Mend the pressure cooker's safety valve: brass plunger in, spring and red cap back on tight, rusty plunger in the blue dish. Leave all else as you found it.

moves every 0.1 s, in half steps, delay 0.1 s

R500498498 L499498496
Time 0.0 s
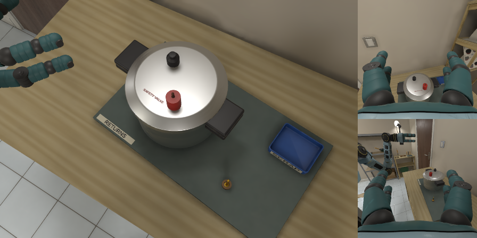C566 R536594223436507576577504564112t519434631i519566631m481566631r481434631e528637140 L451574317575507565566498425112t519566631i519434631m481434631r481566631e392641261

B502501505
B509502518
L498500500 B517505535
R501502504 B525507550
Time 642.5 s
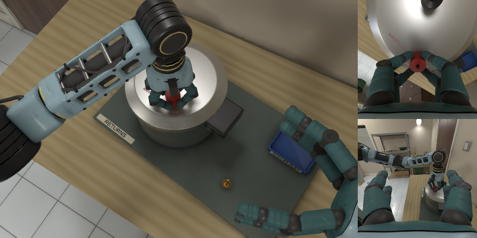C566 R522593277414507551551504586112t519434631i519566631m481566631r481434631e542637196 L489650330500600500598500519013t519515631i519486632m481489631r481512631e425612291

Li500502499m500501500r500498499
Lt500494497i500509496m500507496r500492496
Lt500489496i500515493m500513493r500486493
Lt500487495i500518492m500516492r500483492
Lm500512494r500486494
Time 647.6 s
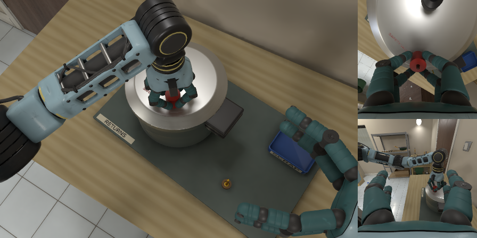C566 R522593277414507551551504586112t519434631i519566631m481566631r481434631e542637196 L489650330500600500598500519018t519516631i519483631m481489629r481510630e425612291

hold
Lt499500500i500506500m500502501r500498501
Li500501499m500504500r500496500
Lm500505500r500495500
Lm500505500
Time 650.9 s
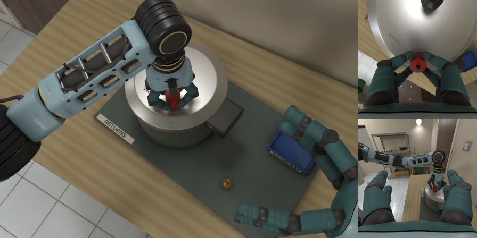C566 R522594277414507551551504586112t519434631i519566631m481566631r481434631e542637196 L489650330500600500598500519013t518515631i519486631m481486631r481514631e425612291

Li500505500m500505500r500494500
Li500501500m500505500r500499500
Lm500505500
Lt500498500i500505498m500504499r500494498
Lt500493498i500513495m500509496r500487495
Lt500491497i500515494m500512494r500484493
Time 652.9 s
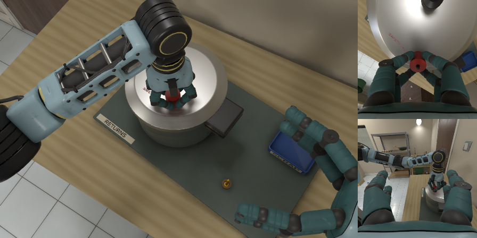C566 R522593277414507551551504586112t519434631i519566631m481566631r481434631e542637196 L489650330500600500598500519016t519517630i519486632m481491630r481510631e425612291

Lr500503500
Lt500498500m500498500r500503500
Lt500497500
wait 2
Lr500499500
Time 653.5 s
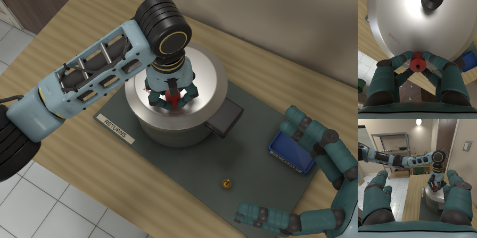C566 R522593277414507551551504586112t519434631i519566631m481566631r481434631e542637196 L489650330500600500598500519016t519516631i519484632m481488630r481514631e425612291

Lt500496501i500506500m500503501r500496501
hold
Lt500501500i500506499r500501500
Lt500497499m500503499r500496498
Lt500492497i500511495m500509496r500489495
Lt500488495i500516492m500515492r500482492
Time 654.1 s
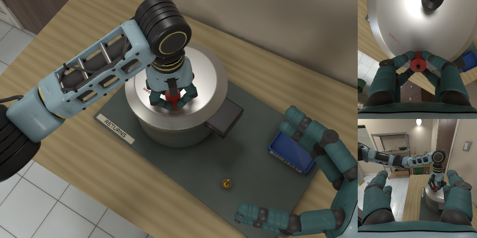C566 R522593277414507551551504586112t519434631i519566631m481566631r481434631e542637196 L489650330500600500598500519010t519514631i519488632m481491631r481512631e425612291

Lt500488495i500518491m500516492r500482492
Lt499488495i500518491m500513494r500486494
Lm500510495r500489495
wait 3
Lt500492497i500514494m500507497r500492497
Lt500497499i500505498m500502499r500497499
Lt500501500i500499500m500499500r500501500
Lt500503500i500497500m500497500r500503500
Lt500504500i500496500m500496500r500504500
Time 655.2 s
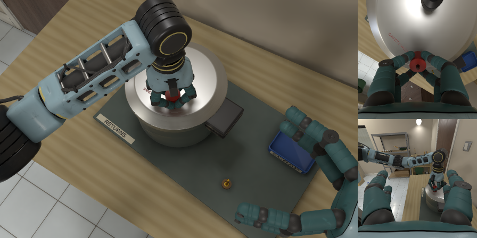C566 R522593277414507551551504586112t519434631i519566631m481566631r481434631e542637196 L489650330500600500598500519012t519515631i519486631m481493629r481508630e425612291

hold
Lm500497500r500503500
Lt499500500
Lt500498500m500498500r500502500
Lr500502500
Lt500499500
hold
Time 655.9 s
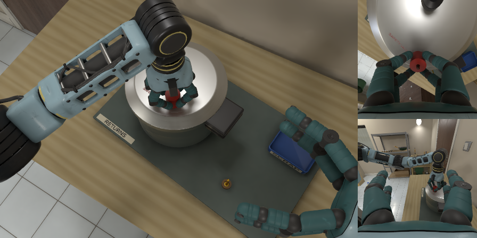C566 R522593277414507551551504586112t519434631i519566631m481566631r481434631e542637196 L489650330500600500598500519017t519516631i519483631m481489629r481512630e425612291

Lt499496501i500506500m500501502r500499502
hold
Lt499500500r500498501
Lt500501499i500501499m500497500r500495500
Lm500497500
Li500500499r500494500
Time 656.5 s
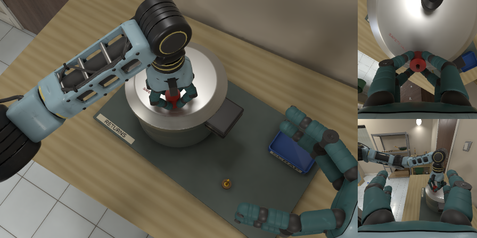C566 R522593277414507551551504586112t519434631i519566631m481566631r481434631e542637196 L489650330500600500598500519014t519516631i519486631m481487631r481510632e425612291

Lr500494500
Lt500497499i500506498m500505498r500495497
Lt500492497i500513495m500512495r500489494
Lt500488495i500519491m500518492r500483490
Lt500493498i500513495m500509497r500489495
Li500513495m500505499
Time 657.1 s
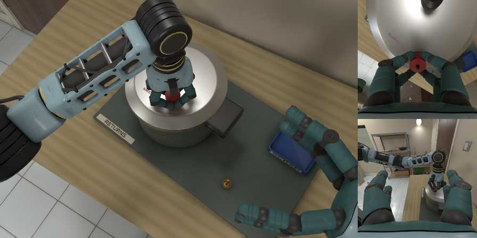C566 R522593277414507551551504586112t519434631i519566631m481566631r481434631e542637196 L489650330500600500598500519010t519514630i519488631m481493629r481507630e425612291

Lt500493497m500505498r500490495
Lt500493497m500504498r500490495
hold
Lt499493497i500515493m500506497r500488494
Lt499494498i500513494m500505498r500490495
hold
Li500513495
Lt500497499i500507498m500502499r500495498
Lt500499500i500499500m500501500r500499500
Lt500502500i500498500m500498500r500502500
Lt500504500i500497500m500496500r500504500
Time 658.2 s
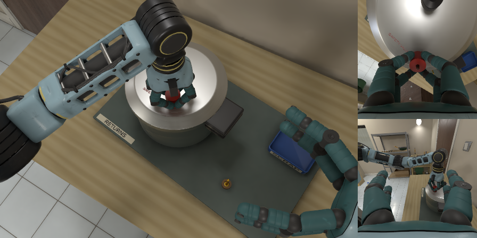C566 R522593277414507551551504586112t519434631i519566631m481566631r481434631e542637196 L489650330500600500598500519014t519516631i519486631m481492629r481508631e425612291

hold
hold
hold
Lt500497500
hold
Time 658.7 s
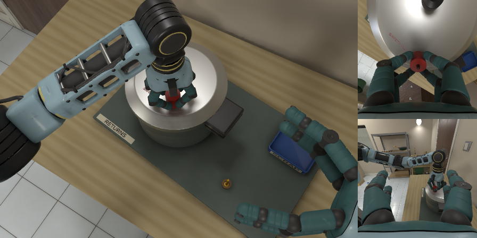C566 R522593277414507551551504586112t519434631i519566631m481566631r481434631e542637196 L489650330500600500598500519018t519518631i519484631m481489629r481510631e425612291

Lr500502500
hold
Lt500499499
Lt500501501i500505500m500501502r500497501
hold
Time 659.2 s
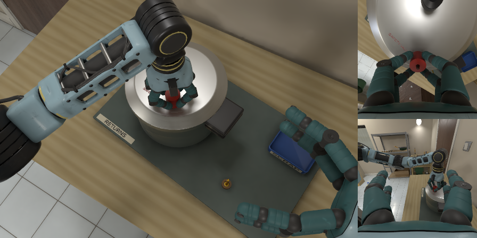C566 R522593277414507551551504586112t519434631i519566631m481566631r481434631e542637196 L489650330500600500598500519015t519516631i519485631m481489630r481511631e425612291

Li500505500r500496501
Li500500499m500504501r500494500
Lm500505500
Lm500503500
Lt500494498i500509497m500506497r500491496
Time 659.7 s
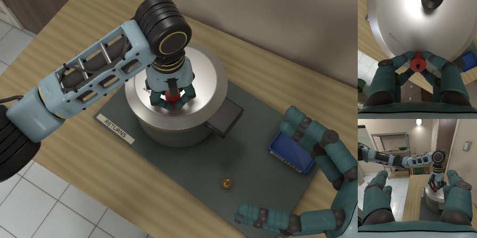C566 R522593277414507551551504586112t519434631i519566631m481566631r481434631e542637196 L489650330500600500598500519015t519517632i519485631m481491632r481508632e425612291

Lt500490496i500516494m500512493r500485492
Lt500487494i500521491m500517490r500481489
Lt500493497i500514495m500510495r500487493
Lt500493497i500515494m500511494r500487493
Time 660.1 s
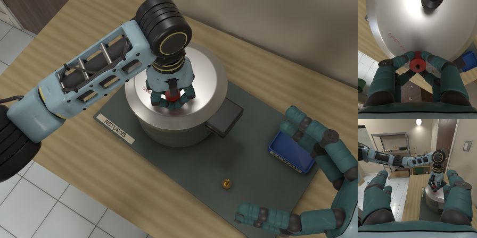C566 R522593277414507551551504586112t519434631i519566631m481566631r481434631e542637196 L489650330500600500598500519010t519514630i519488631m481496629r481505630e425612291

Lt499491497i500517493r500487493
Lt499490496i500519491m500511494r500485492
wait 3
Lt500492497i500514494m500508496r500489494
Lt500497499i500505498m500503499r500496498
Lt500501500i500499500m500499500r500501500
Lt500503500i500497500m500497500r500503500
Lt500504500i500496500m500496500r500504500
hold
Lm500497500
Lt500499500r500502500
Lt500497500m500498500r500502500
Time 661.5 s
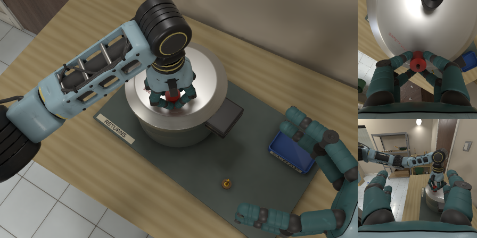C566 R522593277414507551551504586112t519434631i519566631m481566631r481434631e542637196 L489650330500600500598500519018t519517630i519483631m481491629r481509630e425612291

hold
Lr500502500
hold
Lt499501501i500504500m500500502r500498501
hold
Li500504501m500501502r500497501
Lt500501500i500499500m500503501r500495500
Li500499500m500504501
Lt500498499i500503499m500501499r500497499
